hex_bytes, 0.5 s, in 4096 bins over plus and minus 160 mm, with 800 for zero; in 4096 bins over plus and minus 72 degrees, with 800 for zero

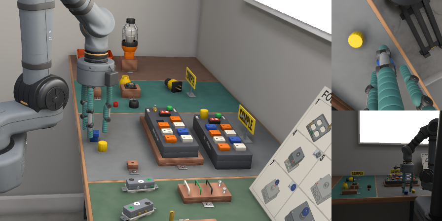R -162 568 1359, -1 100 0, -93 -1 -37, 50. Base. Camera 1425, 3 34 94, 100 -7 0

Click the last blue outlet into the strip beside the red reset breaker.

7FF7FF8448008008009CE800800800
